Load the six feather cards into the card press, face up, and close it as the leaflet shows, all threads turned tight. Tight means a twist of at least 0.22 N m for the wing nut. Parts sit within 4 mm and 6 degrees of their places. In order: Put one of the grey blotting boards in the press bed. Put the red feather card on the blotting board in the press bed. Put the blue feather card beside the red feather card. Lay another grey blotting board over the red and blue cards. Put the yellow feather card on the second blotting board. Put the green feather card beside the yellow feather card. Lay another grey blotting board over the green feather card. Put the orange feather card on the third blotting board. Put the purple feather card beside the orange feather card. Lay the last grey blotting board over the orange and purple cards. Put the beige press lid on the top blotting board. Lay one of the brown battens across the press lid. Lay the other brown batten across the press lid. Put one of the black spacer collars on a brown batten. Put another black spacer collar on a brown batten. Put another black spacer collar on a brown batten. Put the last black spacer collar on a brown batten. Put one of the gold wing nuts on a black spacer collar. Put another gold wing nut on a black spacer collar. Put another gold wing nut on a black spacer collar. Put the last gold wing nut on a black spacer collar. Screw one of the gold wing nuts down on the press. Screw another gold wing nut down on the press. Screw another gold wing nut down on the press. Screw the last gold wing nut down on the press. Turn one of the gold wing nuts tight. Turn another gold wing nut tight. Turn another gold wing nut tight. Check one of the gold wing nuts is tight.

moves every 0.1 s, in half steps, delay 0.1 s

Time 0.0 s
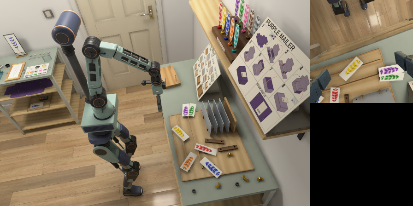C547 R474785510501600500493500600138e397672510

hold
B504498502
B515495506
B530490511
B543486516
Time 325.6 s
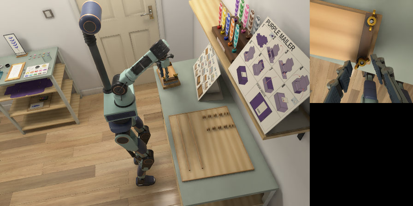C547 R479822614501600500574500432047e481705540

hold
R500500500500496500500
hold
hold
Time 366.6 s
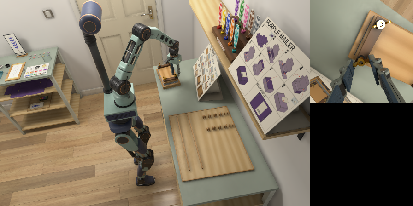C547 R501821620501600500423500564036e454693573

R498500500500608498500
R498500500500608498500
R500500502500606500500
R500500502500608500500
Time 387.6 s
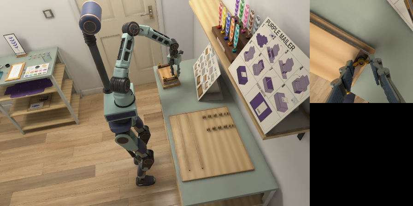C547 R501822619500600500581500442036e434700594

R500502500500566500500
R500502500500524500510
hold
hold
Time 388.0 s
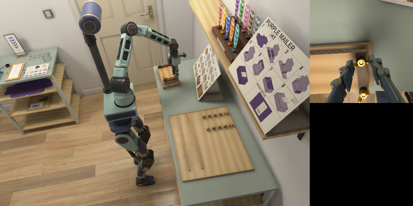C547 R501822619500600500544500410037e431702598

hold
R500500500
hold
hold
R500500500500450500500
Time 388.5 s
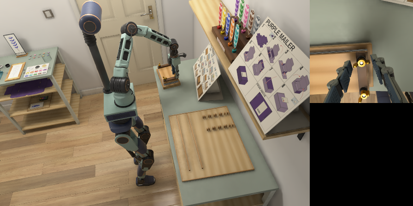C547 R501822620500600500544500410047e431702598

R500500500500400500500
R502500498500382500500e522482475
R502500500500382500500
R500500502500382500500
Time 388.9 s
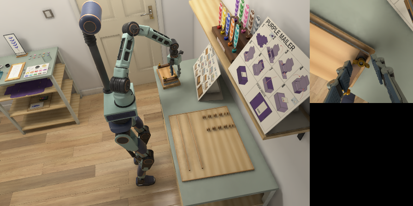C547 R501822619500600500592499461047e435699594

R502498500500382500500
R500500500500382500500
R500500502500382500500
R500500500500380500500
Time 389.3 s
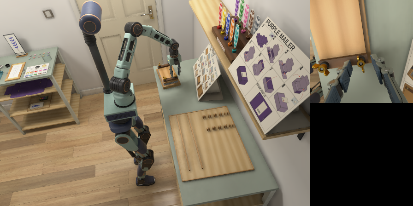C547 R501822620501600500588499547047e441696588

R500498500500382500500
R498500500500382502500
R498500502500384502500
R500500500500384500500
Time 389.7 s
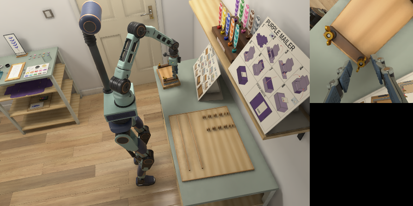C547 R501822620501600500518500598047e447694581

R500500500500380500500
R500500500500380500500
R500500500500382500500
R498500500500384500500
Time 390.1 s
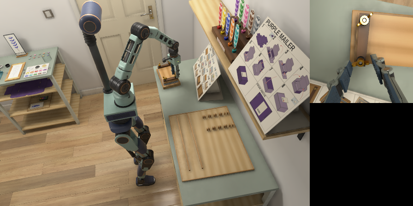C547 R501822620501600500435501576047e453693575

R498500500498380500500
R500500498498384502500
R500500500500382502500
R500500498500382500500e524504477
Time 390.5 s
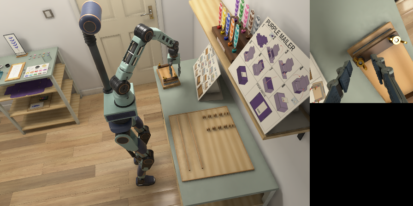C547 R501822620501600500400501496047e458693569

R498500498500382500500
R500500500500382502500
R502502498500384502500
R502500500500382500500
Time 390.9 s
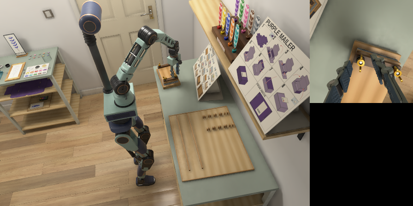C547 R501822619501600500441500420047e464695563

R500500500500380500500
R500500500500384500500
R500502498500392500500
R500500498500432500500
